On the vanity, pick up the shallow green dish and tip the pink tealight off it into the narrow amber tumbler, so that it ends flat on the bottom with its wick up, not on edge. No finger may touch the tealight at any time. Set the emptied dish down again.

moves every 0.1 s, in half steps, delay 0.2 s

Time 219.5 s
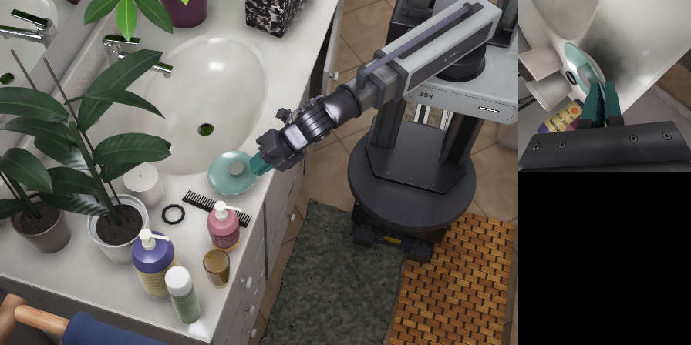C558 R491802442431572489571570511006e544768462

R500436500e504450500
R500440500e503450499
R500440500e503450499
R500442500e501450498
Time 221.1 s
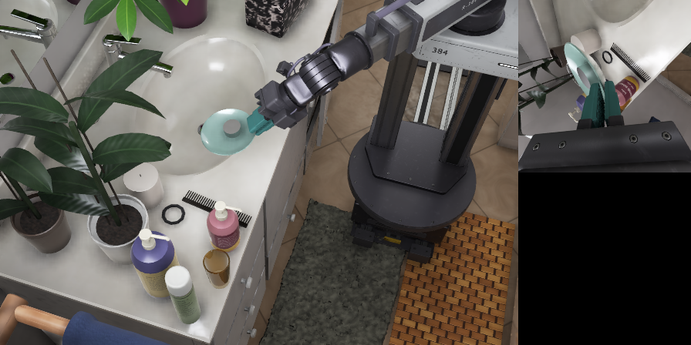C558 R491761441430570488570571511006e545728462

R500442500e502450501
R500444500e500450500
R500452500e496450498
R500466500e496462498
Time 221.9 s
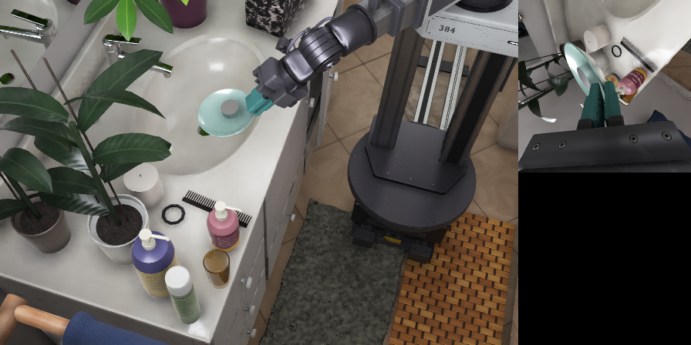C558 R491748442431572489571570511006e544713462

R517498498502502501500
R535498494
R568498485502502501500
R590500474500504500500
R602500455
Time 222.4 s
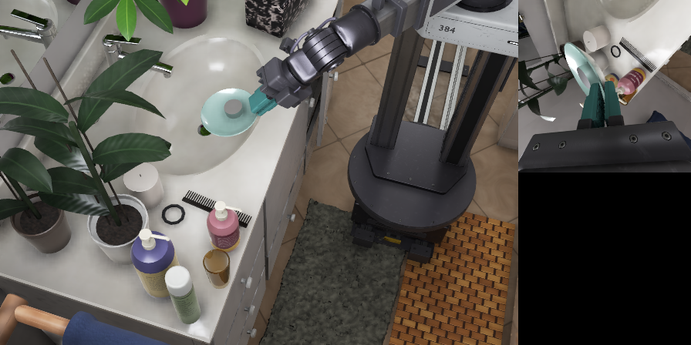C558 R495748441431572490571570511006e550713461

R600500438500506500500
R588500418500506500500
R573500403500506500500
R553500390498504499500
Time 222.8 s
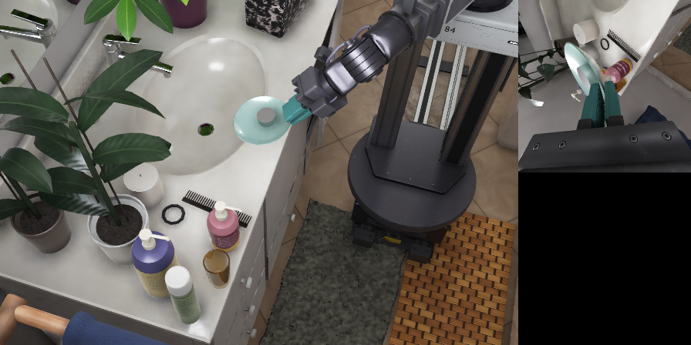C558 R514748432431572493571570509006e566713452

R534502384499504497500
R512512379500506491500
R494522381502506480500
R477534392501504469500
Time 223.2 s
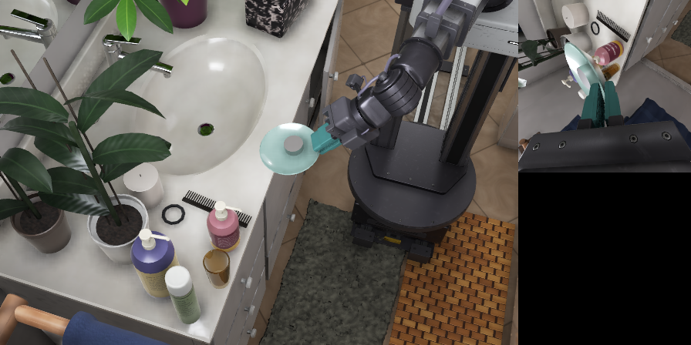C558 R524748411431572495572569506006e569713432

R468538408500504462500
R461538426501504457500
R458534439501502457500
R454530450501502457500
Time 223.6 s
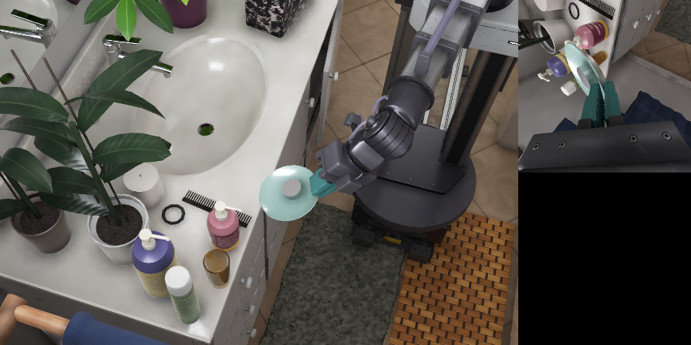C558 R518755390450587499587550504006e555713412

R453524456501502457500
R451518464501502460500
R451514469501502460500
R451508473501502457500
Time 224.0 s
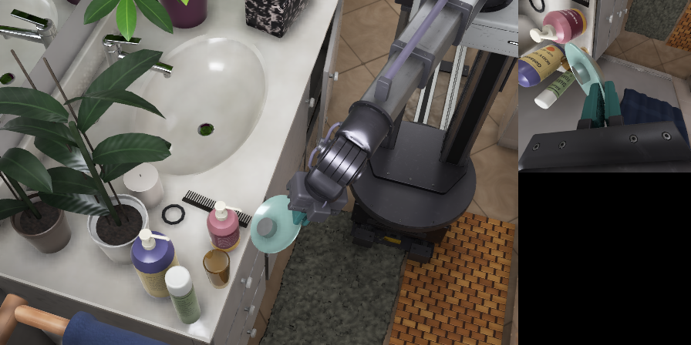C558 R510760381477597500597523503006e535713402

R451504478501502457500
R454500484500500459500
R462496491500500463500
R472494496500500470500
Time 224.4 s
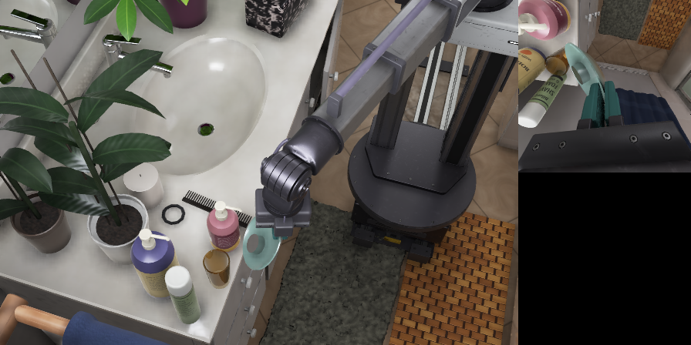C558 R501761377502600501600498502006e514713395

R482494499502500480500
hold
hold
R500500500500500500500
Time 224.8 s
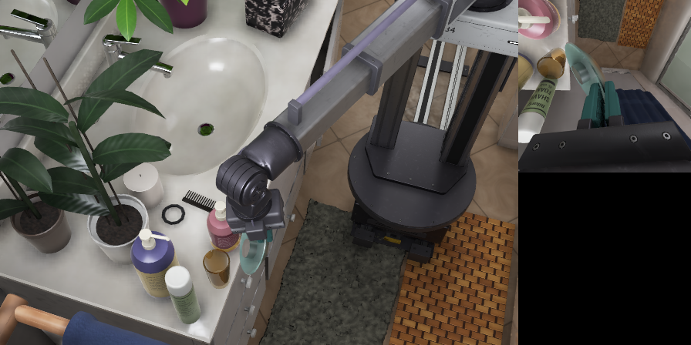C558 R496760376520598501598480502006e503713394

hold
hold
R489500503496500498500
R477500504495502497500
R470498504493502496500
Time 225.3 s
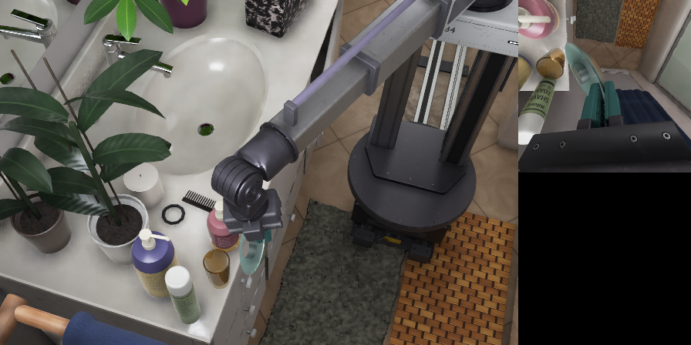C558 R496760376521598500598479502006e503713394

R473498503495502497500
R480498503
R487500502498500499500
R493500501498500499500
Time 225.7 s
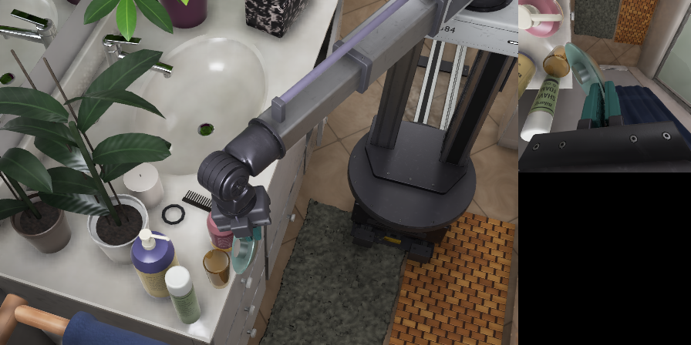C558 R490760377523597497597477502006e497713396

R497500501
hold
hold
R476490503499500477500
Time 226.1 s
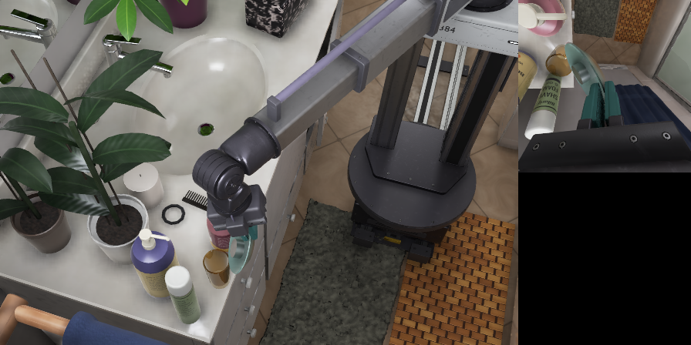C558 R490760377523597496597477502006e496713397

R455476503500500454500
R449470502499500452500
R466474500500500466500
R487484500500500484500
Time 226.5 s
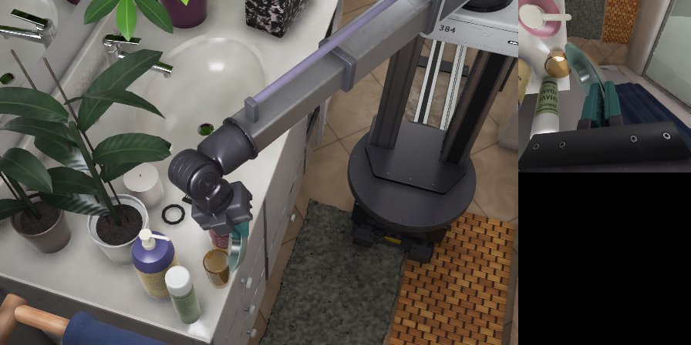C558 R483757377544590496590456502006e481713396

hold
R497500501
hold
hold
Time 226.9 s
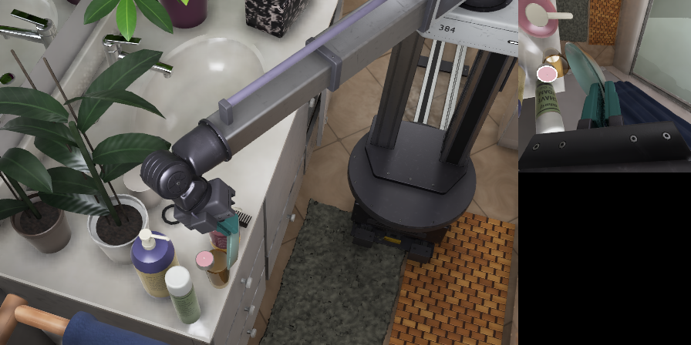C558 R482755377550586495587450502006e476713396

hold
R491504500500498504500
R478510499499496511500
R462516498499494518500
R454518497498492524500
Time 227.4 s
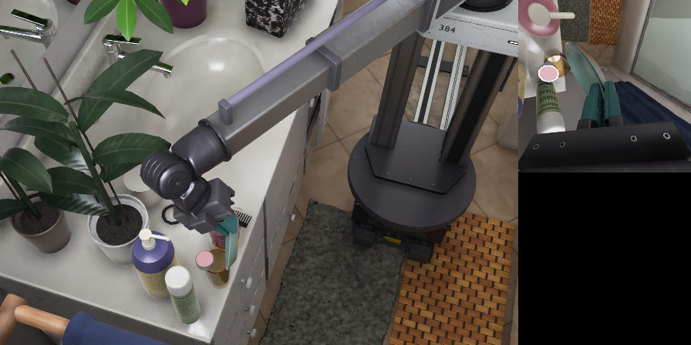C558 R480755377547588496588453503006e476713396

R449518497499492527500
R451514498497492526500
R462510500498494520500
R475506500500496513500
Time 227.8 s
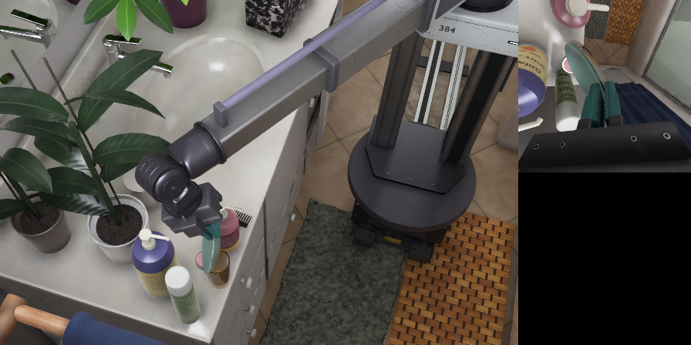C558 R471759377533594497594467508006e474713394

R488504500
R496502500
hold
hold
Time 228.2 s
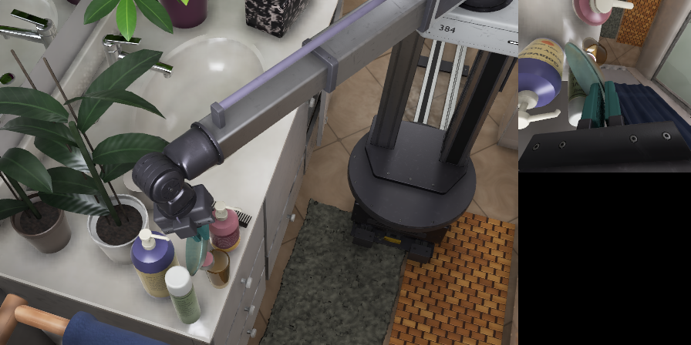C558 R467760377527596497596473510006e473713394

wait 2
R500504500
R500514500e500514500
R500524500e500524500
R500526500e500526500
hold
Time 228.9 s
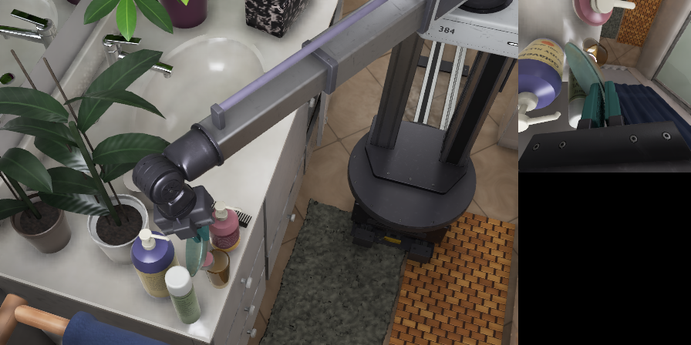C558 R467762377527596497596473510006e473715394

hold
hold
R503498499
R505500498
R507500499
